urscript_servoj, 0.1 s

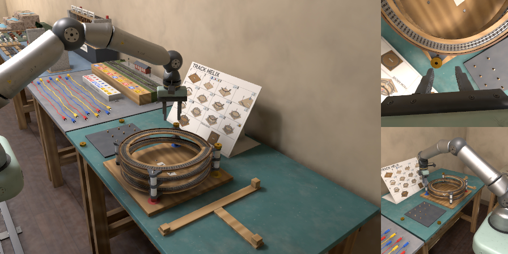R joints 1 51 -11 65 10 66 107, 694 -80 135, 0 0 -100, -87 49 0, 44. Torso joints 512. Base. Camera 36 -1085 691, 54 72 -45, 81 -59 3
servoj([0.0166, 0.8876, -0.1985, 1.1270, 0.1672, 1.1441, 1.8675])
rq_move(154)
set_torso([0.512])
set_base([0.000, 0.000, 0.0000])

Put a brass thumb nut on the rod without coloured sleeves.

servoj([-0.0059, 0.8364, -0.0938, 1.2203, 0.0767, 1.0905, 1.6618])
rq_move(149)
set_torso([0.513])
